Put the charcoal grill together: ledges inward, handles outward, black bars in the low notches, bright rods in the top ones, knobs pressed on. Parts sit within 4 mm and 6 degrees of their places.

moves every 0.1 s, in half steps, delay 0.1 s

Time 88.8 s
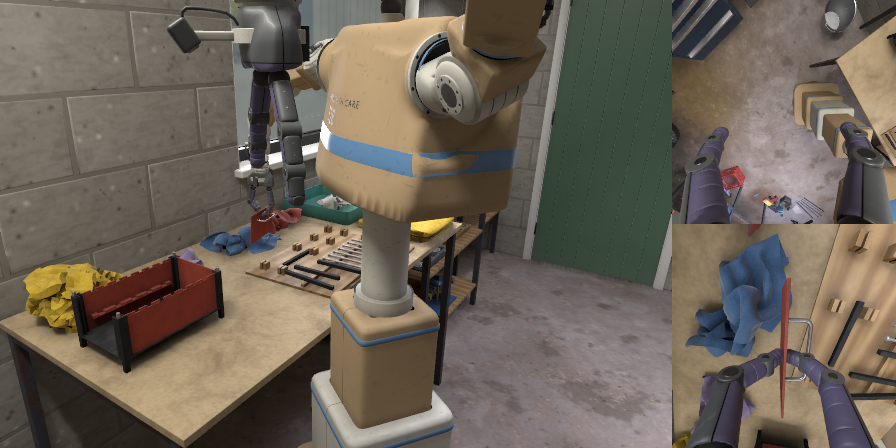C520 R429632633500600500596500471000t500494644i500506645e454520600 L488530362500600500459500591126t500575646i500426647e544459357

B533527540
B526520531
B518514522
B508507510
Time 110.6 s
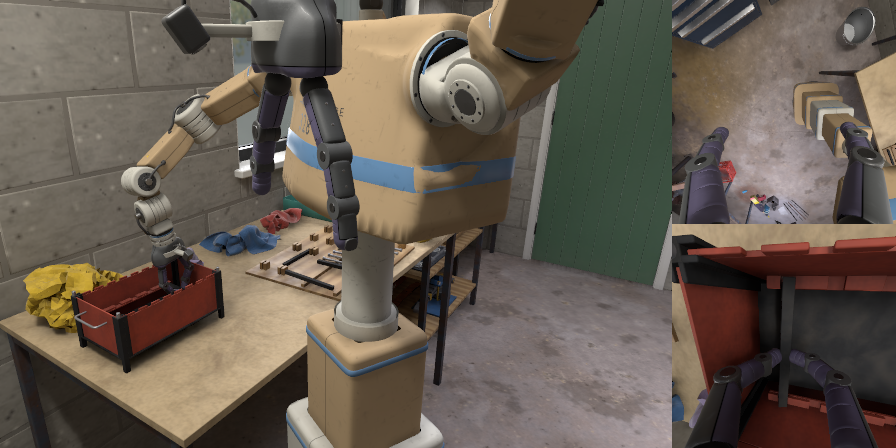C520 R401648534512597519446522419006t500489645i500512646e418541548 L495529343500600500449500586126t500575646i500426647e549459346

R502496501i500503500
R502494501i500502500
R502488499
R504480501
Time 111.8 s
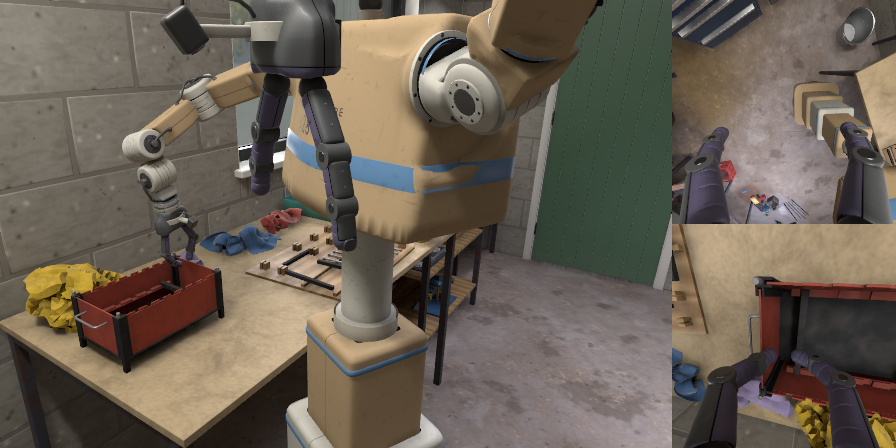C520 R408626538510598517447520417016t500484646i500516646e424527566 L495529343500600500449500586126t500575646i500426647e549459346

R603500557493494502500
R601506556491494502500t500499500
R599518554491494502500
R597530553493492502500
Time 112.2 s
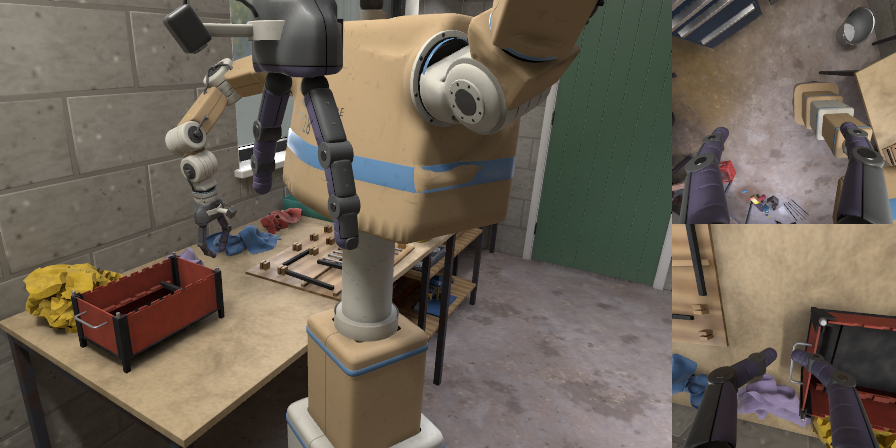C520 R428627550507599513450515414016t500483646i500516646e435518578 L495529343500600500449500586126t500575646i500426647e549459346

R596536553493492504500
R594538552493494504500
R594540552493494504500
R591540554493494504500
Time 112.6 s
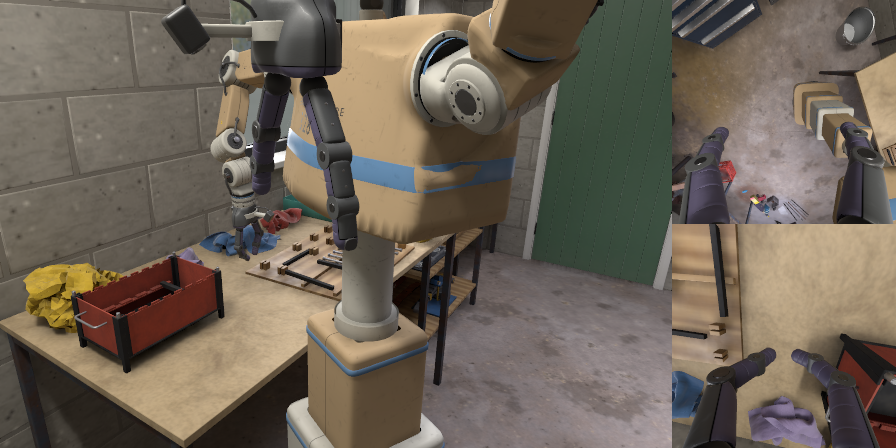C520 R448636560505599509455510411017t500483646i500516646e440516581 L495529343500600500449500586126t500575646i500426647e549459346

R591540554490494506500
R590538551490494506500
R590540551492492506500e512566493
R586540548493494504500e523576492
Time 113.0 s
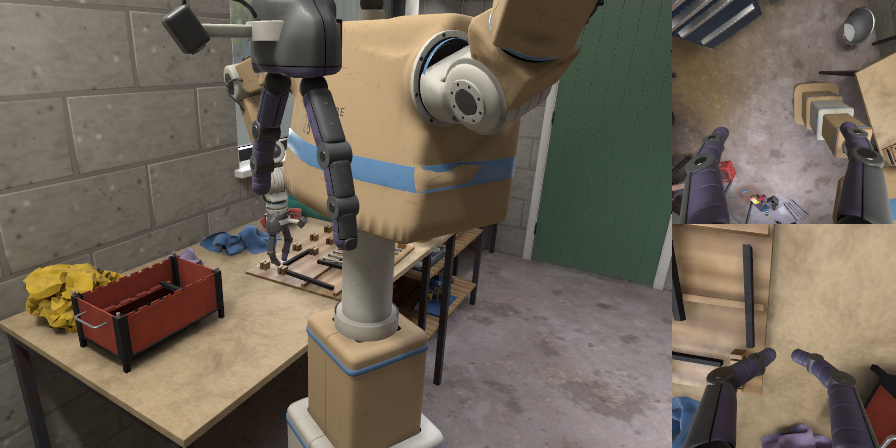C520 R467644572502600504459504409017t500483646i500516646e442526581 L495529343500600500449500586126t500575646i500426647e549459346

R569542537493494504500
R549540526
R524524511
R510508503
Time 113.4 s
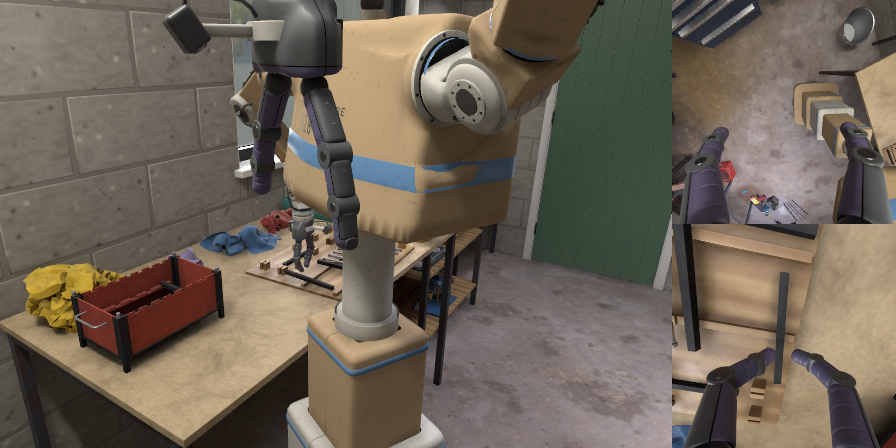C520 R479653579500600500462500407017t500483646i500516646e447538579 L495529343500600500449500586126t500575646i500426647e549459346

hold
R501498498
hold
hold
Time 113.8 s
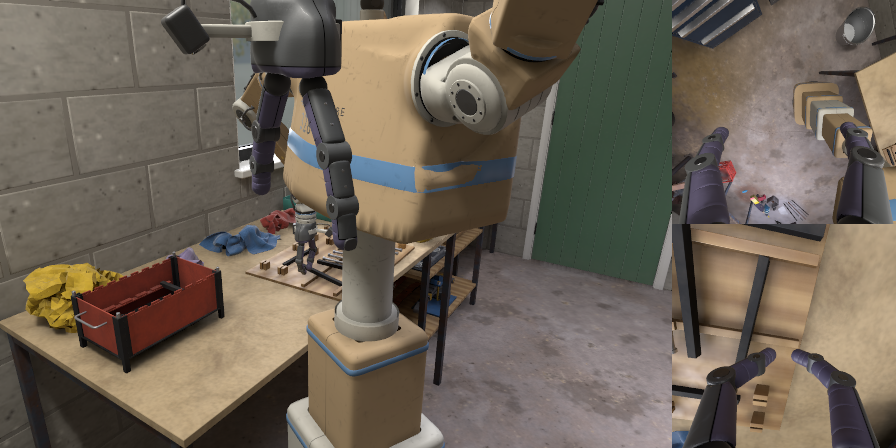C520 R479653579500600500462500407017t500483646i500516646e447538579 L495529343500600500449500586126t500575646i500426647e549459346

hold
R512486508500506500500
R524478517500514500500
R540482527499524502500
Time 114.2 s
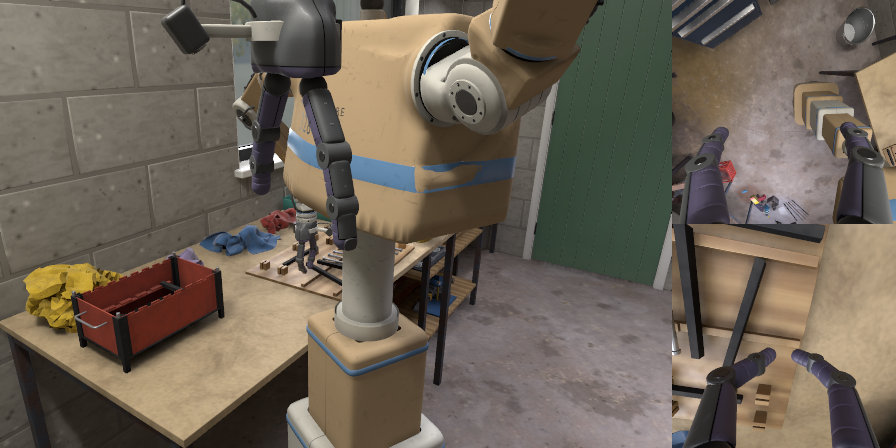C520 R481651580500600500458500409017t500483646i500516646e448537580 L495529343500600500449500586126t500575646i500426647e549459346

R549494532499530502500
R546510529499528502500
R534518521500522500500
R518514511
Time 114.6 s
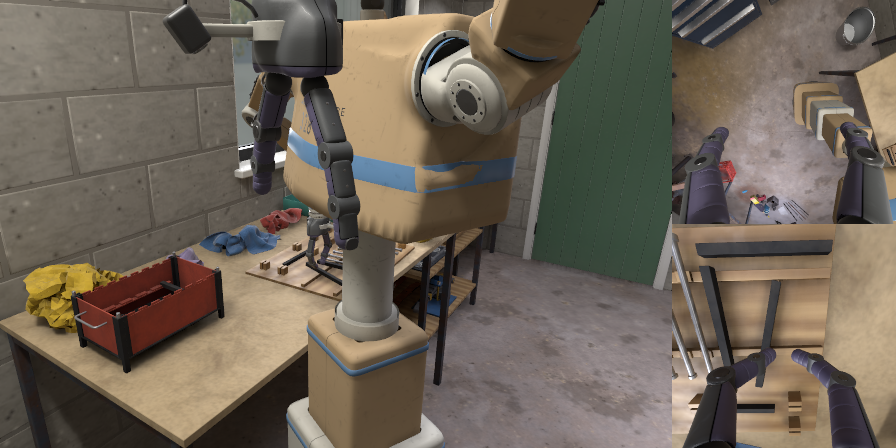C520 R490653586500600500442500419017t500483646i500516646e454542580 L495529343500600500449500586126t500575646i500426647e549459346

R507504504500504500500
hold
hold
R503488503501502502500
